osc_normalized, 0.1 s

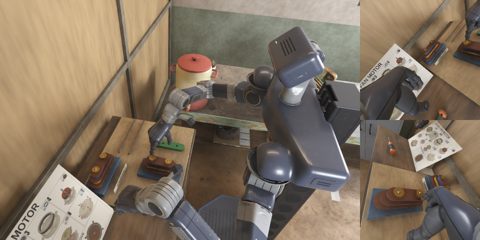R 455 6 115, 0 1 -100, 58 81 0, 58, tips 15 -3 124, 13 95 126, 6 44 74, -10 40 66, -21 39 60. L 439 333 215, -1 -1 -100, -94 33 0, 40, tips 15 -19 124, 21 -74 126, 4 -74 126, -12 -75 122, -27 -76 110. Base. Camera 269 640 912, 12 -72 -69, -98 -20 4

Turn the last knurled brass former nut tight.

[-0.030, 0.007, 0.002, 0.000, 0.000, 0.000, -0.17, 0.000, 0.000, 0.000, 0.000, 0.000, 0.000, 0.000, 0.000, 0.000, 0.000, 0.000, 0.000, 0.000, 0.000, 0.000, -0.001, -0.002, 0.001, 0.000, 0.000, 0.000, 0.17, 0.000, 0.000, 0.000, 0.000, 0.000, 0.000, 0.000, 0.000, 0.000, 0.000, 0.000, 0.000, 0.000, 0.000, 0.000, 0.000, 0.000, 0.000]
